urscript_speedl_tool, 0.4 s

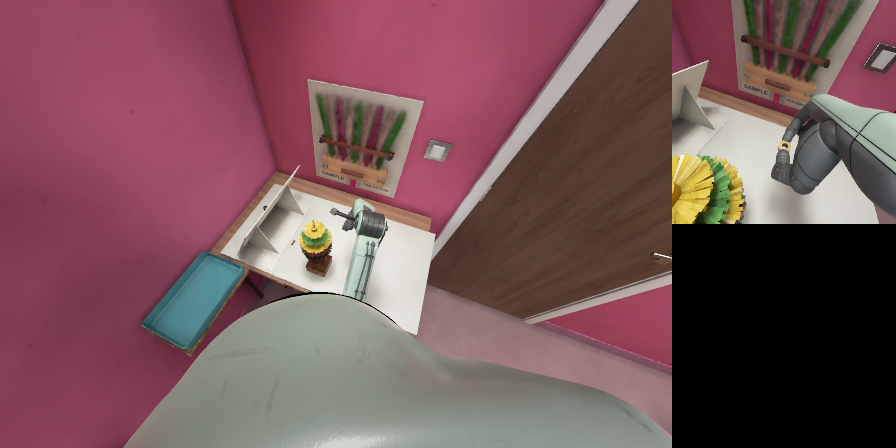R 46 691 495, -35 92 16, 41 -1 91, 6, tips 22 38 128, 24 71 131, 8 54 76, -14 51 67. Base. Head -14 55. Camera 972, 0 82 57, 100 0 0

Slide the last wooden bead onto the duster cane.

speedl(in_tool([0.156, -0.123, -0.108, 0.03, 0.01, -0.10]), a=5)
rq_move(255)
set_thumb([0.000, 0.000, 0.000])
set_index([0.000, 0.000, 0.000])
set_middle([0.000, 0.000, 0.000])
set_ring([0.000, 0.000, 0.000])
set_base([0.000, 0.000, 0.000])
set_head([0.00, 0.00])
